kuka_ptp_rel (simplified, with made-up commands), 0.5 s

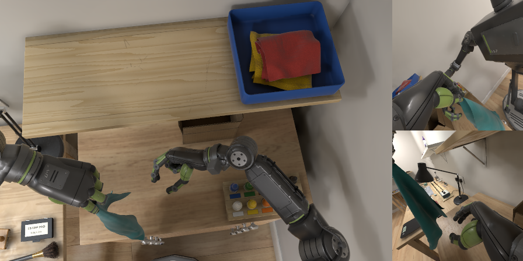R joints 40 46 -37 99 107 -65 11, 441 -107 173, -46 65 -60, 81 59 1, 30, tips 15 25 124, 24 70 126, 7 71 125, -10 40 66, -21 39 59. L joints 99 31 -75 86 144 -83 -54, 393 25 368, -19 -21 -96, 44 85 -28, 0, tips 15 -43 125, 24 -50 126, 5 -49 126, -10 -43 56, -22 -42 51. Torso joints 470. Base. Camera 277 -144 1044, 31 -8 -95, -22 -98 1

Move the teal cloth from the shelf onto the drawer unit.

R: PTP_REL {A1 -3.25, A2 -0.14, A3 -0.60, A4 1.37, A5 0.25, A6 7.41, A7 4.39}
R: GRIP(29.9)
R: SET_thumb({thumb_x 0.1, thumb_y -0.5, thumb_z -0.5})
R: SET_index({index_x 0.0, index_y -0.4, index_z 0.0})
R: SET_ring({ring_x 0.0, ring_y 0.7, ring_z 0.6})
R: SET_little({little_x -0.1, little_y 0.0, little_z -0.3})
